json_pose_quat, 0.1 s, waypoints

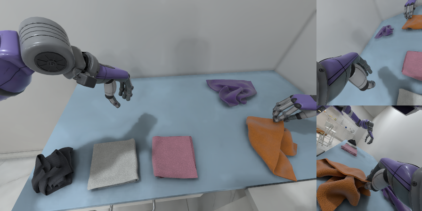R 440 -477 884, 13 39 -91, 30 86 41, 0, tips 14 37 126, 21 51 126, 5 48 126, -13 47 122. L 492 75 982, 0 0 -100, -77 64 0, 24, tips 15 -28 125, 21 -66 126, 4 -67 125, -13 -67 121. Base. Head -6 46. Camera 179 -8 1271, 69 -7 -72, -10 -100 0
{"right": {"position": [0.440, -0.477, 0.884], "rotation": [0.031, 0.161, 0.964, 0.209], "gripper": 0.000, "thumb": [0.014, 0.037, 0.126], "index": [0.021, 0.051, 0.126], "middle": [0.005, 0.048, 0.126], "ring": [-0.013, 0.047, 0.122]}, "left": {"position": [0.492, 0.075, 0.982], "rotation": [0.001, 0.422, -0.907, 0.000], "gripper": 0.024, "thumb": [0.015, -0.028, 0.125], "index": [0.021, -0.066, 0.126], "middle": [0.004, -0.067, 0.125], "ring": [-0.013, -0.067, 0.121]}, "base": [0.000, 0.000, 0.000], "head": [-0.098, 0.801]}

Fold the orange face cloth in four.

{"right": {"position": [0.450, -0.461, 0.919], "rotation": [0.027, 0.181, 0.970, 0.161], "thumb": [0.019, 0.075, 0.107], "index": [0.019, 0.029, 0.116], "middle": [0.005, 0.037, 0.120]}, "left": {"position": [0.492, 0.074, 0.982], "rotation": [0.000, 0.416, -0.909, 0.000], "gripper": 0.023, "middle": [0.004, -0.066, 0.125]}, "base": [-0.001, 0.000, 0.000], "head": [-0.100, 0.801]}
